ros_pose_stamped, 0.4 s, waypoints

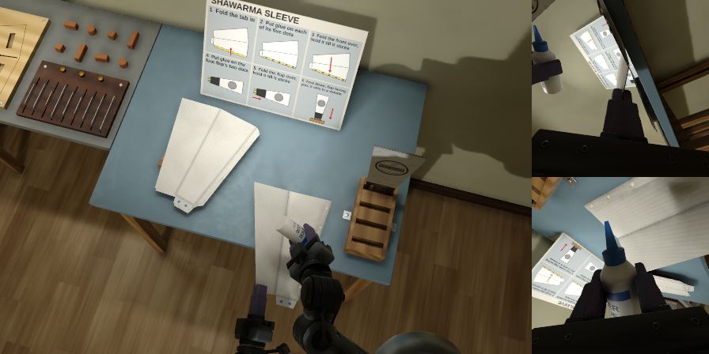R 495 8 928, 73 10 -68, -54 68 -49, 39. L 393 111 810, 98 -17 0, 10 60 -80, 0. Base. Camera 214 98 2091, 35 -1 -94, -3 -100 0
right_pose: {position: {x: 0.4954, y: 0.0083, z: 0.9283}, orientation: {x: -0.381, y: 0.832, z: -0.116, w: 0.386}}
right_gripper: {position: 0.0388}
left_pose: {position: {x: 0.3927, y: 0.1114, z: 0.8103}, orientation: {x: -0.258, y: 0.659, z: -0.368, w: 0.603}}
left_gripper: {position: 0.0000}
base: {forward: 0.0000, left: 0.0000, turn_left: 0.000}

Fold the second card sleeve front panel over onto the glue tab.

right_pose: {position: {x: 0.5115, y: 0.0098, z: 0.9283}, orientation: {x: -0.541, y: 0.738, z: -0.175, w: 0.363}}
right_gripper: {position: 0.0010}
left_pose: {position: {x: 0.3921, y: 0.0915, z: 0.8253}, orientation: {x: -0.095, y: 0.701, z: -0.213, w: 0.673}}
base: {forward: 0.0001, left: 0.0004, turn_left: 0.000}
